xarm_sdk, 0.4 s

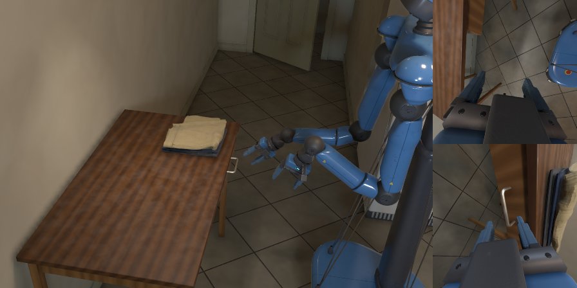R 607 -209 771, 74 -1 -67, 67 0 74, 51. L 438 134 915, 38 -18 -91, -92 0 -39, 83. Base. Camera 495 1669 2041, 12 -83 -54, -99 -16 3
right.set_servo_cartesian([606.7, -208.5, 770.5, 132.3, 0.3, 89.5])
right.set_gripper_position(460)
left.set_servo_cartesian([438.5, 134.3, 915.1, -156.8, -9.7, -94.2])
left.set_gripper_position(752)
base.move(0.0, 0.0, 0.0)

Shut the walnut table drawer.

right.set_servo_cartesian([558.8, -211.5, 823.6, 136.8, 0.6, 89.9])
right.set_gripper_position(850)
left.set_servo_cartesian([438.1, 134.3, 915.5, -156.8, -9.6, -94.2])
left.set_gripper_position(850)
base.move(0.0, 0.1, 0.0)
